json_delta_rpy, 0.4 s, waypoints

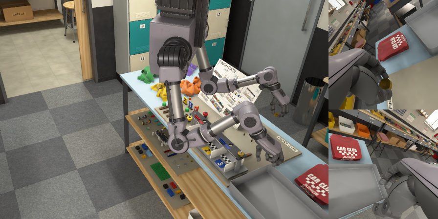R 481 -330 325, 0 0 -100, 100 0 0, 43, tips 15 18 124, 23 76 125, 5 76 125, -11 40 65, -27 38 59. L 544 184 225, 0 0 -100, -86 50 0, 21, tips 15 -28 124, 22 -64 125, 5 -65 125, -12 -43 56, -28 -40 51. Base. Camera 318 -1363 1203, -21 80 -57, 96 28 4

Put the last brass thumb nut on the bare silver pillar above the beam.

{"right": {"position": {"x": -0.7, "y": -0.8, "z": -0.4}, "rotation": {"roll": 0.2, "pitch": -0.1, "yaw": -0.2}, "grip": 0.45, "thumb": {"thumb_x": -0.3, "thumb_y": -0.3, "thumb_z": 0.0}, "index": {"index_x": 0.0, "index_y": 0.5, "index_z": 0.0}, "middle": {"middle_x": 0.0, "middle_y": 0.3, "middle_z": -0.1}, "ring": {"ring_x": -0.2, "ring_y": -0.4, "ring_z": -0.2}, "little": {"little_x": -0.1, "little_y": 0.0, "little_z": 0.1}}, "left": {"position": {"x": -0.9, "y": -0.7, "z": -0.5}, "grip": 0.05, "thumb": {"thumb_x": 1.2, "thumb_y": -14.1, "thumb_z": -4.2}, "index": {"index_x": -1.0, "index_y": 7.2, "index_z": -2.1}, "middle": {"middle_x": 0.0, "middle_y": 6.1, "middle_z": -2.1}, "ring": {"ring_x": 0.2, "ring_y": 0.8, "ring_z": 0.6}, "little": {"little_x": 0.2, "little_y": -0.1, "little_z": -0.1}}, "base": {"forward": -81.5, "left": -36.4, "turn_left": -3.6}}
